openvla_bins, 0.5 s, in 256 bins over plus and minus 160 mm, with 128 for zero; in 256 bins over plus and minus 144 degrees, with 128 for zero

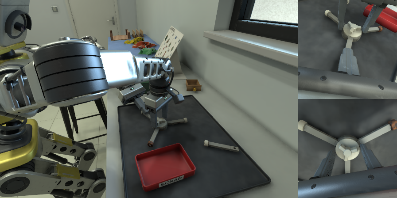R 41 79 577, 4 84 54, -61 44 -66, 58. L -14 49 637, 61 75 -25, -72 40 -57, 0. Base. Camera 414, -4 -84 -53

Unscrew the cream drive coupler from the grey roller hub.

128 128 128 130 176 158 135 128 128 128 128 128 128 0 128 128 128
